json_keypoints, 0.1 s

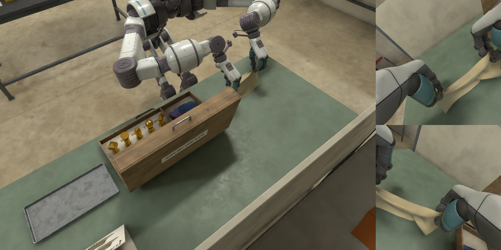R 747 -44 104, 1 0 -100, 100 1 1, 0, tips 22 50 151, 30 68 154, 6 66 153. L 724 160 124, 0 0 -100, -100 0 0, 0, tips 23 -50 152, 30 -68 154, 6 -64 152. Base. Camera 1421 -769 1056, -51 33 -79, 58 81 -4
{"right": {"points": [745.3, -44.2, 224.5, 736.9, -44.0, 104.4, 756.9, -43.8, 104.6], "thumb": [21.8, 50.2, 151.1], "index": [29.7, 68.2, 153.7], "middle": [6.1, 66.0, 152.5]}, "left": {"points": [723.8, 160.4, 243.9, 714.1, 160.1, 123.9, 734.1, 160.1, 123.9], "thumb": [22.7, -49.5, 151.9], "index": [29.7, -67.8, 154.2], "middle": [6.2, -63.6, 152.1]}, "base": [0.0, 0.0, 0.000]}

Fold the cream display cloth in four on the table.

{"right": {"points": [732.7, -43.3, 222.5, 724.1, -43.2, 102.4, 744.1, -43.0, 102.6], "thumb": [24.3, 69.3, 143.1], "index": [29.1, 53.6, 147.6], "middle": [6.1, 61.9, 150.5]}, "left": {"points": [706.2, 159.3, 247.9, 696.3, 159.1, 127.9, 716.3, 159.1, 127.9], "thumb": [24.2, -70.8, 143.2], "index": [28.8, -52.6, 147.5], "middle": [6.7, -60.2, 150.3]}, "base": [0.0, -0.1, 0.000]}
